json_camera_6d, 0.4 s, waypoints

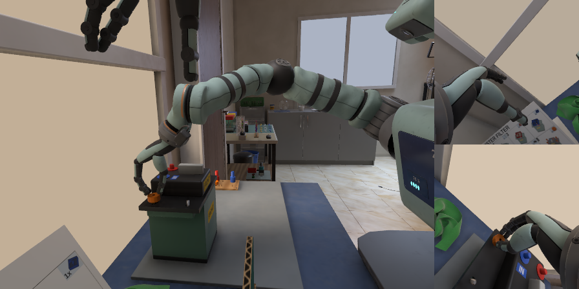R -137 96 566, 6 97 22, -98 2 18, 15, tips 13 26 105, 20 52 105, 6 54 107. L -72 -88 263, -30 92 26, 94 33 -7, 81, tips 13 10 103, 18 -89 104, 3 -90 105. Base. Camera 413, -4 -98 -22
{"right": {"position": [-0.137, 0.096, 0.566], "rotation": [-0.175, 0.223, -0.959, -0.983, 0.017, 0.183], "gripper": 0.015, "thumb": [0.013, 0.026, 0.105], "index": [0.020, 0.052, 0.105], "middle": [0.006, 0.054, 0.107]}, "left": {"position": [-0.072, -0.088, 0.263], "rotation": [0.150, -0.220, 0.964, 0.942, 0.327, -0.073], "gripper": 0.081, "thumb": [0.013, 0.010, 0.103], "index": [0.018, -0.089, 0.104], "middle": [0.003, -0.090, 0.105]}, "base": [0.000, 0.000, 0.000]}

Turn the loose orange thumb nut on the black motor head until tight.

{"right": {"position": [-0.138, 0.095, 0.568], "rotation": [0.699, 0.119, -0.705, -0.713, 0.184, -0.676], "gripper": 0.015, "thumb": [0.012, 0.025, 0.105], "index": [0.020, 0.051, 0.104], "middle": [0.005, 0.053, 0.105]}, "left": {"position": [-0.073, -0.088, 0.262], "rotation": [0.150, -0.219, 0.964, 0.943, 0.326, -0.073], "gripper": 0.081, "thumb": [0.013, 0.010, 0.103], "index": [0.018, -0.089, 0.104], "middle": [0.003, -0.090, 0.105]}, "base": [0.000, 0.000, 0.000]}
